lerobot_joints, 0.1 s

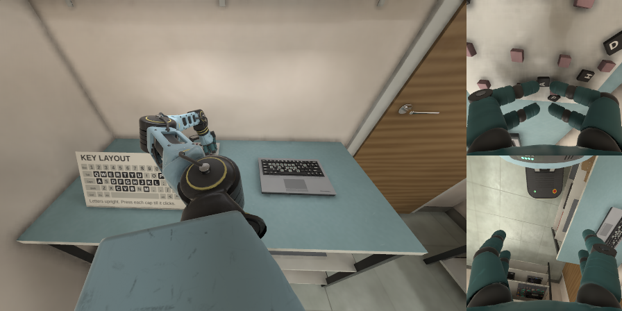R joints 144 19 -89 95 143 -102 -8, 285 -6 1236, 0 0 -100, 0 100 0, 112, tips 19 -66 131, 19 66 131, -19 66 131, -19 -66 131. L joints 98 123 -118 60 -66 65 12, 104 743 807, 28 -3 -96, 12 99 0, 12, tips 19 14 109, 19 -14 109, -19 -14 109, -19 14 109. Torso joints 668. Base. Head 77 42. Camera 69 84 1374, 16 72 -68, 98 -22 0
{"right_j1.pos": 143.8, "right_j2.pos": 18.7, "right_j3.pos": -89.2, "right_j4.pos": 94.8, "right_j5.pos": 143.3, "right_j6.pos": -101.7, "right_j7.pos": -7.7, "right_grip.pos": 100, "right_thumb_x.pos": 18.6, "right_thumb_y.pos": -65.8, "right_thumb_z.pos": 131.2, "right_index_x.pos": 18.6, "right_index_y.pos": 65.7, "right_index_z.pos": 131.2, "right_middle_x.pos": -18.6, "right_middle_y.pos": 65.7, "right_middle_z.pos": 131.2, "right_ring_x.pos": -18.6, "right_ring_y.pos": -65.7, "right_ring_z.pos": 131.2, "left_j1.pos": 98.0, "left_j2.pos": 123.4, "left_j3.pos": -118.1, "left_j4.pos": 59.5, "left_j5.pos": -66.0, "left_j6.pos": 64.7, "left_j7.pos": 12.1, "left_grip.pos": 10, "left_thumb_x.pos": 18.5, "left_thumb_y.pos": 14.1, "left_thumb_z.pos": 108.9, "left_index_x.pos": 18.6, "left_index_y.pos": -13.7, "left_index_z.pos": 108.9, "left_middle_x.pos": -18.6, "left_middle_y.pos": -13.8, "left_middle_z.pos": 108.8, "left_ring_x.pos": -18.6, "left_ring_y.pos": 13.6, "left_ring_z.pos": 108.7, "t1.pos": 667.5, "forward.pos": 0.0, "left.pos": 0.0, "turn_left.pos": 0.0, "pan.pos": 77.3, "tilt.pos": 42.4}

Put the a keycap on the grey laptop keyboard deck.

{"right_j1.pos": 143.8, "right_j2.pos": 18.7, "right_j3.pos": -89.2, "right_j4.pos": 94.7, "right_j5.pos": 143.3, "right_j6.pos": -101.7, "right_j7.pos": -7.7, "right_grip.pos": 100, "right_thumb_x.pos": 18.6, "right_thumb_y.pos": -65.8, "right_thumb_z.pos": 131.2, "right_index_x.pos": 18.6, "right_index_y.pos": 65.7, "right_index_z.pos": 131.2, "right_middle_x.pos": -18.6, "right_middle_y.pos": 65.7, "right_middle_z.pos": 131.2, "right_ring_x.pos": -18.6, "right_ring_y.pos": -65.7, "right_ring_z.pos": 131.2, "left_j1.pos": 98.2, "left_j2.pos": 123.3, "left_j3.pos": -118.5, "left_j4.pos": 59.3, "left_j5.pos": -65.8, "left_j6.pos": 64.6, "left_j7.pos": 12.1, "left_grip.pos": 2, "left_thumb_x.pos": 18.5, "left_thumb_y.pos": 9.1, "left_thumb_z.pos": 108.9, "left_index_x.pos": 18.6, "left_index_y.pos": -8.7, "left_index_z.pos": 108.9, "left_middle_x.pos": -18.6, "left_middle_y.pos": -8.8, "left_middle_z.pos": 108.8, "left_ring_x.pos": -18.6, "left_ring_y.pos": 8.6, "left_ring_z.pos": 108.7, "t1.pos": 667.5, "forward.pos": 0.0, "left.pos": 0.1, "turn_left.pos": 0.0, "pan.pos": 77.3, "tilt.pos": 42.4}
